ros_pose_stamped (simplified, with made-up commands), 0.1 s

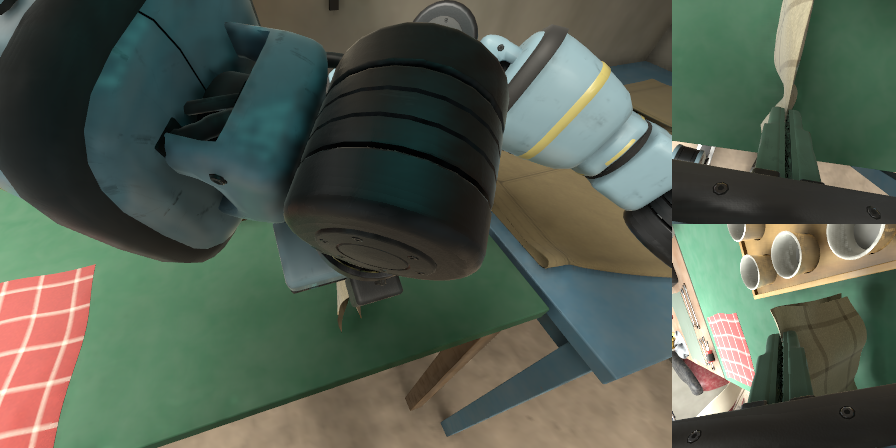R 589 1 925, 6 72 -69, 14 -69 -71, 2. L 399 -31 928, 40 3 -92, 19 -98 5, 2. Base. Head -5 49. Camera 226 -6 1192, 65 -5 -76, -8 -100 0
right_pose: {position: {x: 0.5886, y: 0.0014, z: 0.9252}, orientation: {x: -0.917, y: -0.055, z: -0.055, w: 0.391}}
right_gripper: {position: 0.0019}
left_pose: {position: {x: 0.3992, y: -0.0308, z: 0.9278}, orientation: {x: 0.974, y: 0.100, z: 0.205, w: 0.006}}
left_gripper: {position: 0.0019}
base: {forward: 0.0000, left: 0.0000, turn_left: 0.000}
head: {pan: -0.081, tilt: 0.860}

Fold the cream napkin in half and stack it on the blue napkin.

right_pose: {position: {x: 0.5883, y: 0.0016, z: 0.9255}, orientation: {x: -0.917, y: -0.055, z: -0.056, w: 0.391}}
right_gripper: {position: 0.0029}
left_pose: {position: {x: 0.3986, y: -0.0307, z: 0.9281}, orientation: {x: 0.973, y: 0.101, z: 0.205, w: 0.006}}
left_gripper: {position: 0.0030}
base: {forward: 0.0070, left: -0.0323, turn_left: 0.000}
head: {pan: -0.079, tilt: 0.859}
